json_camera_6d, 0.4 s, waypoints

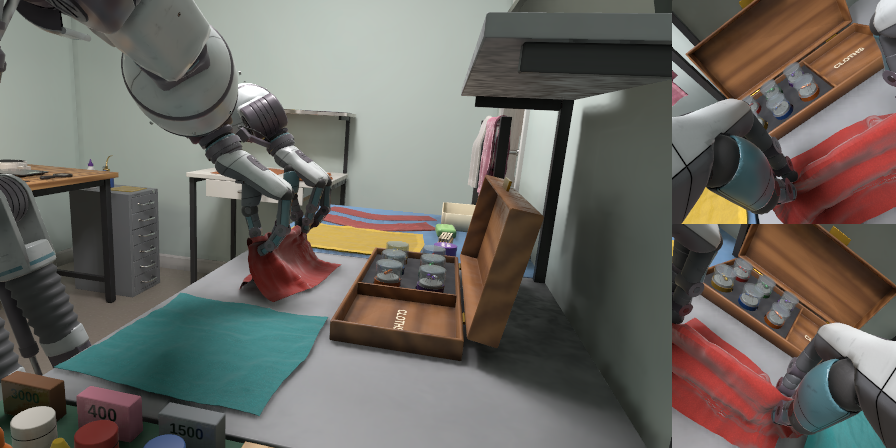R -131 34 855, -7 97 22, 98 11 -17, 0, tips 22 49 154, 31 66 155, 5 61 155. L -69 -2 1029, -7 98 21, -96 -12 26, 0, tips 21 -48 154, 31 -64 155, 5 -61 154. Camera 1096, 6 -97 -22
{"right": {"position": [-0.131, 0.034, 0.855], "rotation": [0.186, -0.204, 0.961, 0.980, 0.112, -0.166], "gripper": 0.000, "thumb": [0.022, 0.049, 0.154], "index": [0.031, 0.066, 0.155], "middle": [0.005, 0.061, 0.155]}, "left": {"position": [-0.069, -0.002, 1.029], "rotation": [-0.283, 0.186, -0.941, -0.957, -0.122, 0.263], "gripper": 0.000, "thumb": [0.021, -0.048, 0.154], "index": [0.031, -0.064, 0.155], "middle": [0.005, -0.061, 0.154]}}

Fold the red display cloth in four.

{"right": {"position": [-0.129, 0.007, 0.849], "rotation": [0.187, -0.207, 0.960, 0.980, 0.101, -0.169], "gripper": 0.000, "thumb": [0.023, 0.068, 0.148], "index": [0.030, 0.055, 0.151], "middle": [0.006, 0.056, 0.152]}, "left": {"position": [-0.068, -0.028, 1.023], "rotation": [-0.282, 0.183, -0.942, -0.958, -0.108, 0.266], "gripper": 0.000, "thumb": [0.022, -0.065, 0.148], "index": [0.029, -0.052, 0.151], "middle": [0.007, -0.057, 0.152]}}
